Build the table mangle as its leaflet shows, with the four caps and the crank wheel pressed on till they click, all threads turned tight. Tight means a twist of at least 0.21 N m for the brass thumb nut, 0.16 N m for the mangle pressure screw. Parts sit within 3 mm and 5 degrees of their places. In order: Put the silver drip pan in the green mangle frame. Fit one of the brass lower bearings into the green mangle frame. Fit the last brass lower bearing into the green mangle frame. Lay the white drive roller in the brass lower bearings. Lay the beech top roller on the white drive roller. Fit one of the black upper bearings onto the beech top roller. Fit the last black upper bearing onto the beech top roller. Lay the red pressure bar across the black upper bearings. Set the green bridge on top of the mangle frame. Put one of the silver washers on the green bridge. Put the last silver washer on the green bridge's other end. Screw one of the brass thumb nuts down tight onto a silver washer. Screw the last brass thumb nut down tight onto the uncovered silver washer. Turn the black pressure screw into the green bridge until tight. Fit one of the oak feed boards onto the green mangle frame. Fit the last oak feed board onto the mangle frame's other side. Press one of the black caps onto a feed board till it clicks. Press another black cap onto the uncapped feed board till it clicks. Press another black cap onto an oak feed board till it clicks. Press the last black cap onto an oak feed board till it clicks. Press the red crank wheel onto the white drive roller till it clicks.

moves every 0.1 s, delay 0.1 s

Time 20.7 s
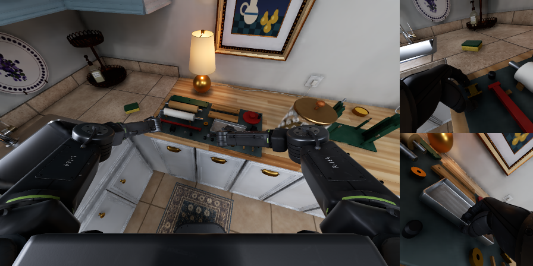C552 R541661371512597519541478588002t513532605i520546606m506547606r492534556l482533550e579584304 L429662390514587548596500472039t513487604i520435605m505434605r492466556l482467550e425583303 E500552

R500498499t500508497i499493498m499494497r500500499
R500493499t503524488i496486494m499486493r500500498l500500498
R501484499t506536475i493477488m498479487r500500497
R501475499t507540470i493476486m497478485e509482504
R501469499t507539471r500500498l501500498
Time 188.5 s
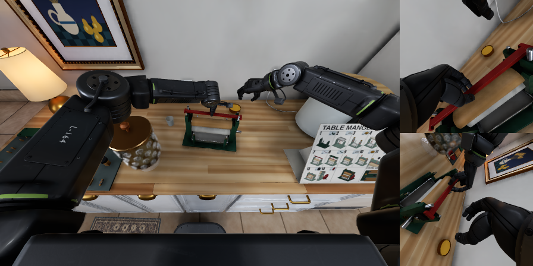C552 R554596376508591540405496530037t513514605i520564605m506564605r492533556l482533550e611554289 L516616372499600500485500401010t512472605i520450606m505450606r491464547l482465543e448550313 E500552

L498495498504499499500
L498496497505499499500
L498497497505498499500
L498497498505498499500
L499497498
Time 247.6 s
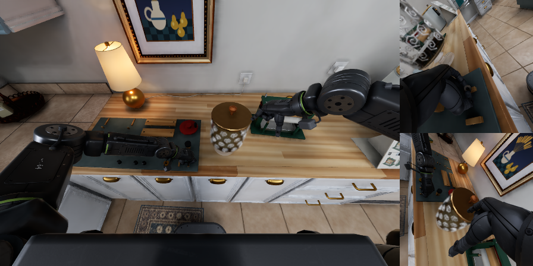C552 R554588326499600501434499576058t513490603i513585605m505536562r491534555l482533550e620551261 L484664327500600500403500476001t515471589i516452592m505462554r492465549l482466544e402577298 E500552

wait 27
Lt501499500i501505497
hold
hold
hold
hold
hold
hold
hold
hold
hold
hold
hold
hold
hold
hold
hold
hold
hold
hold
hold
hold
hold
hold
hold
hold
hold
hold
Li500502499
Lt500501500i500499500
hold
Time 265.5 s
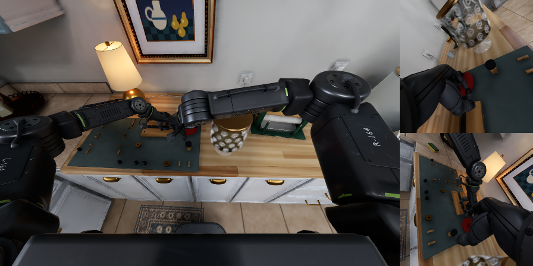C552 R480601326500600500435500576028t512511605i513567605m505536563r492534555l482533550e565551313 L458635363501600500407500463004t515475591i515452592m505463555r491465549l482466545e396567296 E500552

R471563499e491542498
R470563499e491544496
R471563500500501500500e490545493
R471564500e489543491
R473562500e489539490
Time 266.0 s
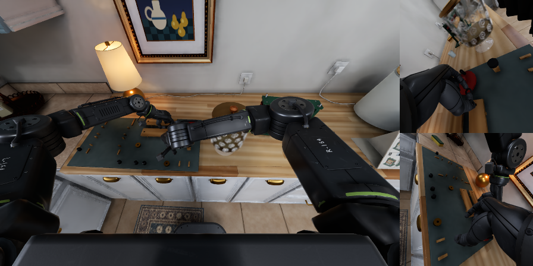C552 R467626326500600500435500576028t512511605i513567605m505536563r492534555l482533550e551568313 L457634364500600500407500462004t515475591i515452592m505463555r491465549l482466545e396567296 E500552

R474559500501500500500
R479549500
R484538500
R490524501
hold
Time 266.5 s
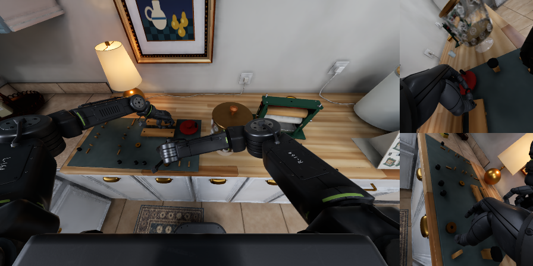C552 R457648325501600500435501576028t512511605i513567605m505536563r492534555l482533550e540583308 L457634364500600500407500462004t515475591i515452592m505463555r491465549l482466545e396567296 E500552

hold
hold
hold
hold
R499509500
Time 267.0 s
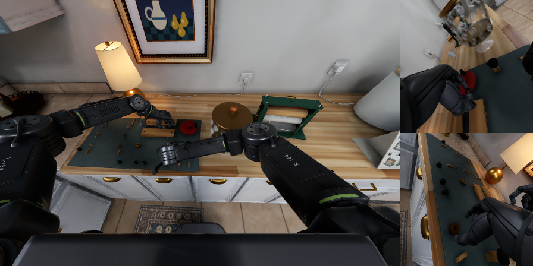C552 R456650326500600500435500576028t512511605i513567605m505536563r492534555l482533550e539584307 L457634364500600500407500462004t515475591i515452592m505463555r491465549l482466545e396567296 E500552

R499516501500501500500
R499521502500502500500
R498523502500503500500 Li501503499
R498523502e511508497
R498521502500502500500
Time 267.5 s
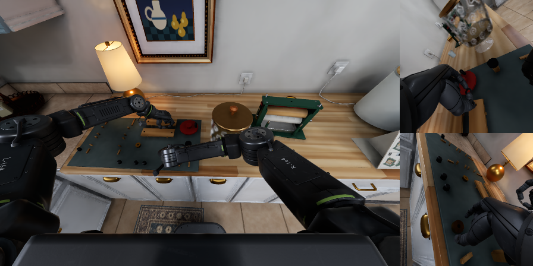C552 R456657326500600500437500578028t512511605i513567605m505536563r492534555l482533550e538588305 L457634364500600500407500462004t515475591i516452592m505463555r491465549l482466545e396567296 E500552

R498514502
R499509501
hold
hold
hold
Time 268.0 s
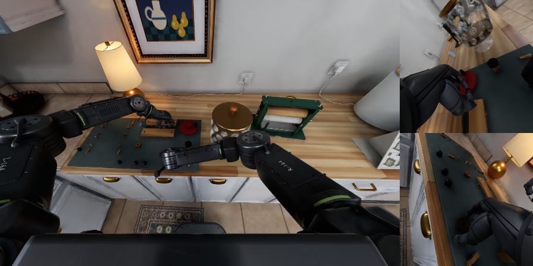C552 R456661327500600500438500578028t512511605i513567605m505536563r492534555l482533550e537590304 L457634364500600500407500462004t515474590i516452593m505463555r491465549l482466545e396567296 E500552

hold
Rt500505500i499495500 L501497502500496500500
L504494506500493500500
Rt500505500i500495500 L507489509500488499500
Rt500505500i500494500 L510486512499485499500
Rt500504500i500494500 L511484513499483499500
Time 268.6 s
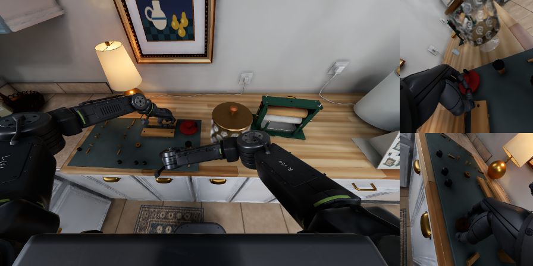C552 R456661327500600500438500578021t513515605i513562605m505536563r492534555l482533550e537590304 L459631366501600500411500454004t515474590i516452593m505463555r491465549l482466545e396565296 E500552

Rt500504500i500494500 L512483515499482499500
Rt500505500i500494500 L512483515499482499500
Rt500500499i500494500e516499503 L512482514499482499500e524474517
Rt500504499i500495499 L512482514499482499500e526473518
Rt501509498i502492497m500500498r500500498l500500499 L512482514499481499500
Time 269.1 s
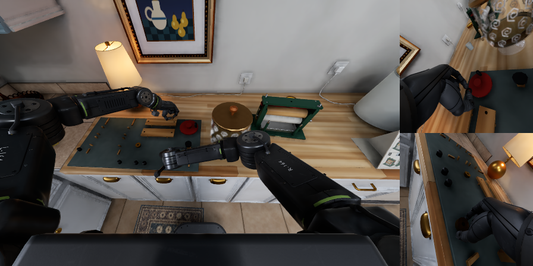C552 R456661327500600500438500578015t512518605i512556606m505536563r492534555l482533550e537590304 L464624372502600498426500432004t515474590i516452593m505463555r491465549l482466545e400558300 E500552

Rt501513498i502490497m500500497l500500498 L512482515499481499500
Rr500500497 L512482515500481499500
Rt501512497i501490497m500500497l501500498 L512482515500482499500
Ri501488496m500500497r500500498l501500498 L512482514499482499500
Rr500500498 L511482514499481499500
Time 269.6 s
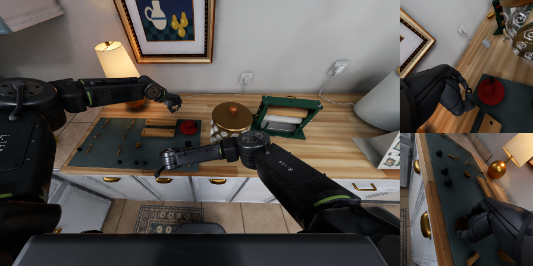C552 R456661327500600500438500578013t513521604i513555605m505537559r492534552l483533547e536590304 L470616379504600498447500415004t515474590i516452593m505463555r491465549l482466545e406549304 E500552

Rm500500497r500500498l500500498 L512482514499481499500e538481514
Rt501513497r500500498l500500498 L512482514499482499500i500504498e540483514
R498500499i502489497m500500497r500500498 L512482513499482499500e541484513
R498496499 L511483512499483499500e539487511
R499490500m500500498r500501498l500501499 L509485511500484499500e538489510
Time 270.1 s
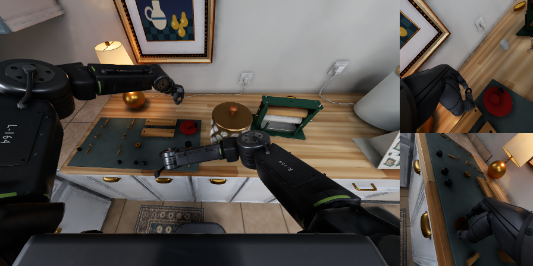C552 R456661327500600500438500578013t513520604i513554605m506537555r492533550l482533545e536590304 L475608385506600497472499404004t515474590i515452593m505463555r491465549l482466545e415542307 E500552

R500480500 L507488509500488499500
R503469500 L505492506500491500500
R510456500500498500500t501512497m500501499r500501499l500501499e538471516
R518448500500497500500e546464517 L500498500500497500500
R525443500500496499500e553459516
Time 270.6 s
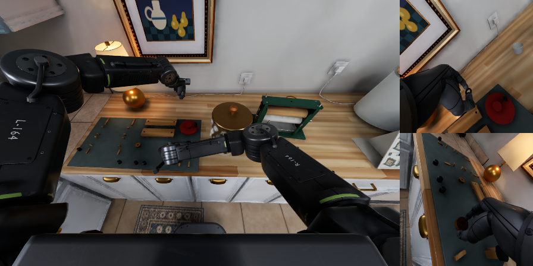C552 R459649327500600500437500578013t513520604i513555605m506537553r492535548l482534543e540585307 L479604389507600497486498401004t515474590i515452593m505463555r491465549l482466545e422539309 E500552

R527440499500495499500e555458512
R528439499500495499500r499501499e556457508
R528439499500495500500e555455504
R528439499499495500500
R528439499499495499500
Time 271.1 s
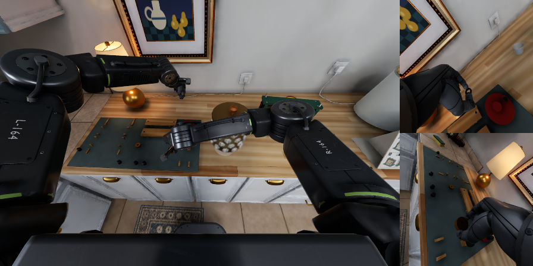C552 R470623327499600501432499574013t513520604i513555605m506538553r491536547l482535543e554568312 L479604389507600497487498401004t515474590i515452593m505463555r491465549l482466545e421539309 E500552

R528439499499495499500
R530440499499495499500
R537447499500494499500
R545456499500493499500e570473472
R554472499500492500500e577484463 Lt499498499i501505497
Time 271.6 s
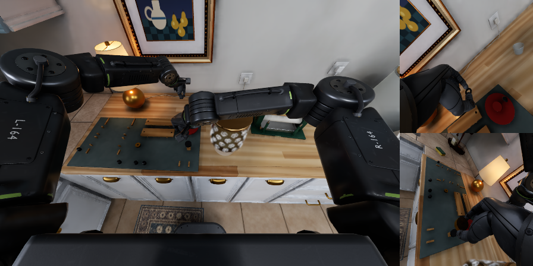C552 R485599327500600501427499568013t513521604i513555605m506538553r491536547l482535543e570552311 L479604389508600497487498401004t515474590i515452593m505463555r491465549l482466545e421539309 E500552

R561485499499491500500e582494454
R565495499499490500500e582502446
R566499498499489499500e578506440
R566500498499489499500e572507435
R566500498500489499500e564508432
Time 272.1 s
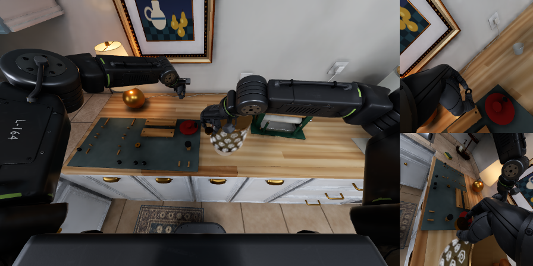C552 R511593327500600501418499558013t513521604i513555605m506538553r491536547l482535543e595548298 L478604389507600497487498401004t514475591i515452592m505463555r491465549l482466545e421539309 E500552

R566500498500490500500
R566501499500490500500
R564501499499490500500 L498501499
R560501499499491499500
R550501499500492499500
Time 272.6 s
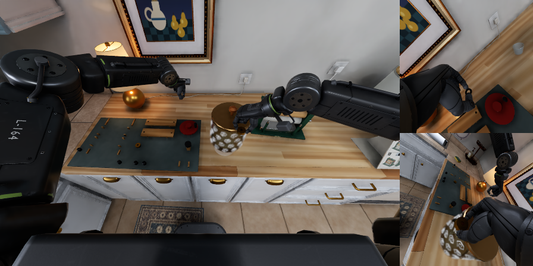C552 R539594328499600501411499545013t513521604i513555605m506538553r491536547l482535543e614551277 L478604389507600497487498401004t514475591i515452592m505463555r491465549l482466545e421539309 E500552

R538501499500494499500
R522501499
hold
R501501499
hold
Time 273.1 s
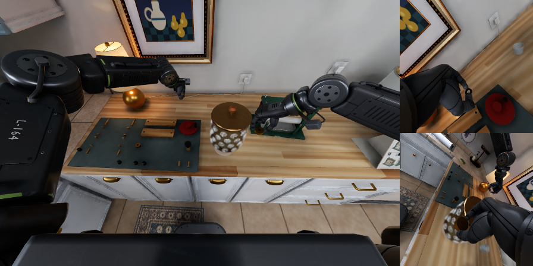C552 R552594328500600501408499539013t513521604i513555605m506538553r491536547l482535543e619552266 L478604389507600497487498401004t514475591i515452592m505463555r491465549l482466545e421539309 E500552

hold
hold
B501498498
B504491494
B508480488
B512470481
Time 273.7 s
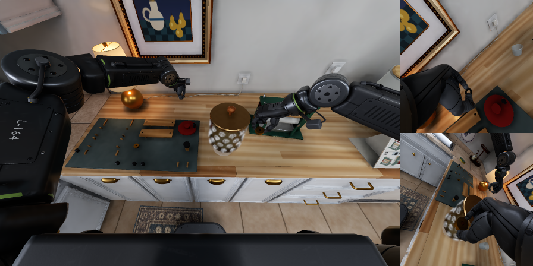C552 R553593328501600501408500539013t513521604i513555605m506538553r491536547l482535543e620552267 L479604389508600498487499401004t514475591i515452592m505463555r491465549l482466545e422540309 E500552

B516462475
B519455471
B520450468
B521447466
B521445465
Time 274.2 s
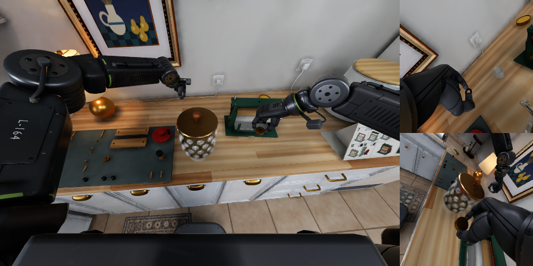C552 R553594328500600500408500539013t513521604i513555605m506538553r491536547l482535543e615552265 L478605389507600497487498401004t514475591i515452592m505463555r491465549l482466545e417539306 E500552

B521446465
B520450467
B519455471
B516462475
B512470480
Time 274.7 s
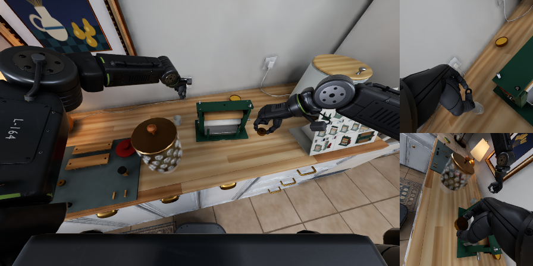C553 R556594325501600500408501539013t513521604i513555605m506538553r491536547l482535543e623551259 L481605386508600497487498401004t514475591i515452592m505463555r491465549l482466545e424537303 E500552

B508479486
Rt502512497 B504489493
hold
hold
hold
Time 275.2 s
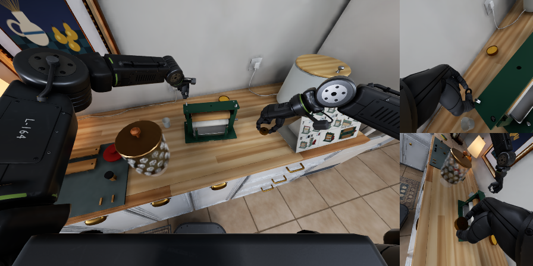C552 R558594328500600500408500539013t514521604i513555605m506538553r491536547l482535543e625552262 L484604389507600497487498401004t514475591i515452592m505463555r491465549l482466545e430539310 E500552

hold
hold
hold
hold
Lt501497499i501504498
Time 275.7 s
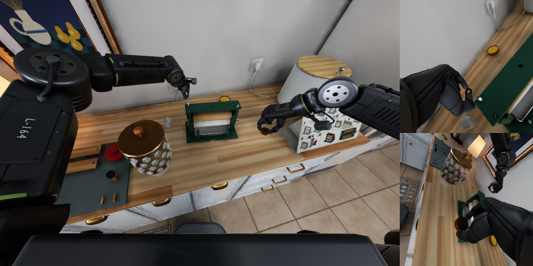C552 R559594328500600500408500539013t514521604i513555605m506538553r491536547l482535543e627552263 L485604389507600497487498401004t514475591i515452592m505463555r491465549l482466545e432538311 E500552

hold
hold
hold
hold
L500500498
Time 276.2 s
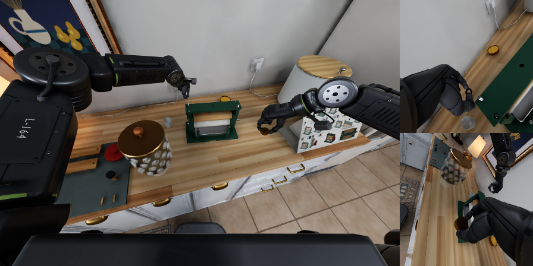C552 R559594328500600500408500539013t514521604i513555605m506538553r491536547l482535543e628552262 L485604389507600497487498401004t515475591i516452592m505463555r491465549l482466545e433538310 E500552

L500506498
L500512497
L501515496
L501515495
L501510496
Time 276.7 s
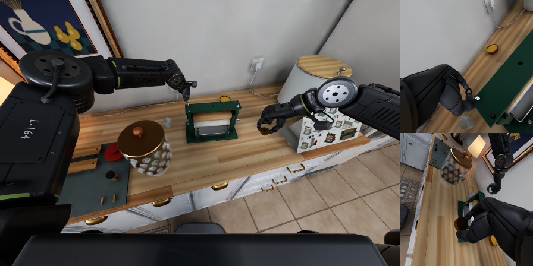C552 R559594328500600500408500539013t514521604i513555605m506538553r491536547l482535543e627552262 L486608389507600497487498401004t515475591i516452592m505463555r491465549l482466545e433540311 E500552

Rt500511497i502488496
hold
hold
hold
hold
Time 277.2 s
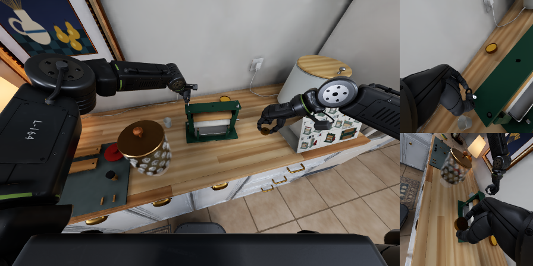C552 R559594328500600500408500539013t513520604i513554605m506538553r491536547l482535543e627552262 L486610388507600497487498401004t515475591i516452592m505463555r491465549l482466545e433541311 E500552

hold
L499498497
hold
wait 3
L497503499499500498500
L496507499498500497500
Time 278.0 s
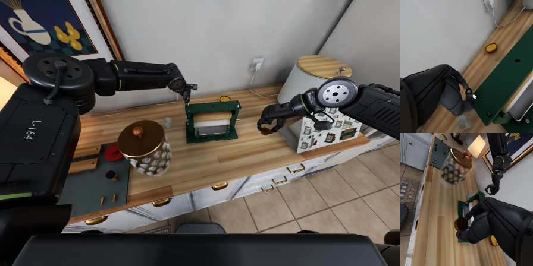C552 R559594328500600500408500539013t513520604i513554605m506538553r491536547l482535543e627552262 L486610388507600497487498401004t515475591i516452592m505463555r491465549l482466545e433541311 E500552

L496507499
L497504498
hold
hold
L499501498
